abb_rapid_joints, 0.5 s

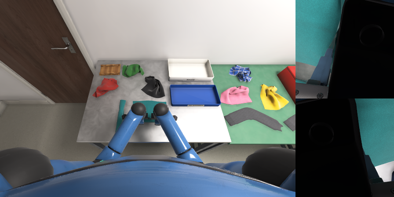R joints -27 -4 102 -4 -91 -62, 405 -67 39, 14 -1 -99, 99 -2 14, 46. L joints -30 -2 99 -4 -90 -62, 409 45 39, 14 0 -99, -99 2 -14, 45. Torso joints 806. Base. Head 0 60. Camera 95 0 865, 50 0 -87, 0 -100 0
T_ROB_R: MoveAbsJ [-26.9,-4.1,101.5,-3.8,-90.5,-62.0], vmax, fine, tool0;
T_ROB_R: g_MoveTo 45.9;
T_ROB_L: MoveAbsJ [-29.7,-2.1,99.5,-3.9,-90.3,-61.7], vmax, fine, tool0;
T_ROB_L: g_MoveTo 45.1;
Set_torso [806.0];
Set_base [0.0,0.0,0.0];
Set_head [-0.1,60.2];

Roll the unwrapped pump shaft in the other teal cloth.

T_ROB_R: MoveAbsJ [-26.9,-4.1,98.1,-3.9,-87.1,-61.7], vmax, fine, tool0;
T_ROB_L: MoveAbsJ [-29.7,-2.1,96.0,-3.8,-86.9,-61.5], vmax, fine, tool0;
